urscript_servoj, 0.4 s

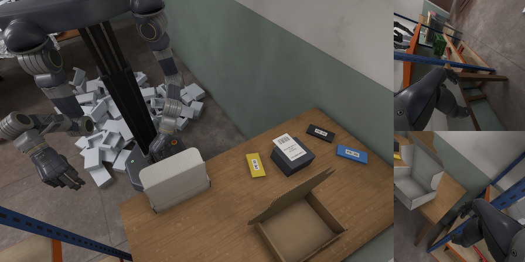R joints 24 18 2 121 32 -99 -23, 448 -256 1032, 15 13 -98, 95 24 18, 46, tips 15 16 124, 23 77 125, 6 78 125, -10 40 66, -21 39 59. L joints 51 8 -70 103 33 -71 -81, 433 37 875, 46 3 -89, 2 100 5, 70, tips 15 -4 125, 24 -89 125, 6 -89 125, -10 -41 66, -21 -39 60. Torso joints 650. Base. Camera 913 18 1643, -57 22 -79, 45 89 -8
servoj([0.4197, 0.3060, 0.0410, 2.1031, 0.5552, -1.7364, -0.3983]) # right
rq_move(132) # right
set_thumb([0.015, 0.016, 0.124]) # right
set_index([0.023, 0.077, 0.125]) # right
set_middle([0.006, 0.078, 0.125]) # right
set_ring([-0.010, 0.040, 0.066]) # right
set_little([-0.021, 0.039, 0.059]) # right
servoj([0.8825, 0.1412, -1.2220, 1.7938, 0.5810, -1.2388, -1.4108]) # left
rq_move(69) # left
set_thumb([0.015, -0.004, 0.125]) # left
set_index([0.024, -0.089, 0.125]) # left
set_middle([0.006, -0.089, 0.125]) # left
set_ring([-0.010, -0.041, 0.066]) # left
set_little([-0.021, -0.039, 0.060]) # left
set_torso([0.650])
set_base([0.000, 0.000, 0.0000])

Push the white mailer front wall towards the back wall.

servoj([0.4191, 0.3021, 0.0407, 2.1041, 0.5547, -1.7334, -0.3992]) # right
rq_move(131) # right
set_ring([-0.010, 0.040, 0.065]) # right
servoj([0.7326, 0.3854, -1.1861, 1.6464, 0.7559, -1.1423, -1.3320]) # left
set_little([-0.021, -0.039, 0.059]) # left
set_torso([0.651])
